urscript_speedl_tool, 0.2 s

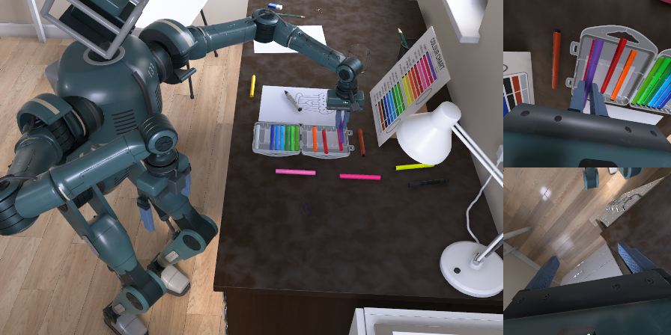R -174 873 774, -1 100 0, 55 1 83, 110. L 296 1117 1352, 0 100 0, -100 0 6, 11. Base. Camera 1937, 0 70 72, 100 -1 0

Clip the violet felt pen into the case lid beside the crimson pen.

speedl(in_tool([0.000, 0.000, 0.000, 0.00, 0.00, 0.00]), a=5) # right
rq_move(0) # right
speedl(in_tool([0.000, 0.000, 0.060, 0.00, 0.00, -0.02]), a=5) # left
rq_move(240) # left
set_base([0.000, 0.000, 0.00])
